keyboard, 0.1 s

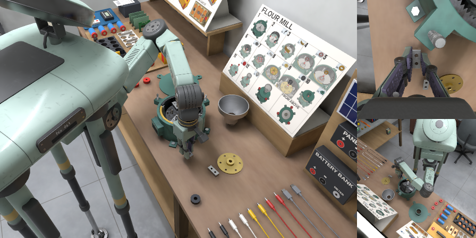R 27 804 636, 1 100 0, 77 0 64, 16. Base. Camera 1651, 0 71 70, 100 0 0

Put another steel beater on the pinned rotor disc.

> a2 r21 w4 q3 x16
